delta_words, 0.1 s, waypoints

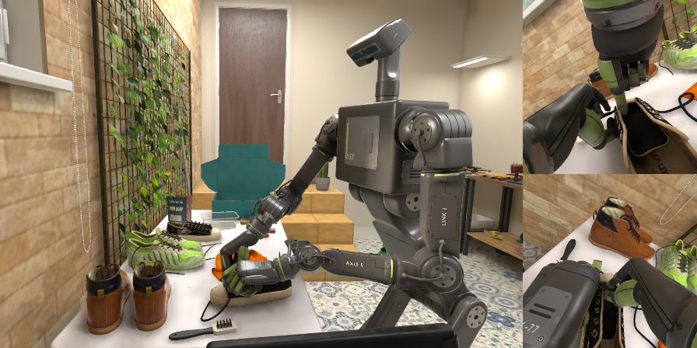R -68 408 832, 1 96 -27, -100 0 -5, 0, tips 15 38 126, 17 53 126, 7 44 65, -10 42 58, -22 42 52. L -69 426 798, -55 83 13, 83 52 20, 5, tips 17 -32 106, 18 -62 108, 7 -43 74, -10 -40 66, -22 -40 58. Base. Camera 467, 0 13 99, 100 -2 0

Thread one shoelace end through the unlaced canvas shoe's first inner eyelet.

R left 3 up 30 away 11 tipaway 0t501513496i501489497m500500500r500499501l500500500 L right 0 tipaway 0 open 1t500500501i500499500m500500500r500500500l500501502 B499500500
